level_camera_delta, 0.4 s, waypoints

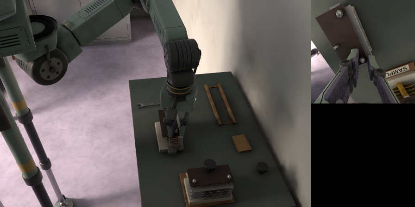R 54 661 600, 0 100 0, 96 0 -29, 16. Base. Camera 1528, -1 69 73, 100 1 0

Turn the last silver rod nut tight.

R500500502500389500500 B499500500
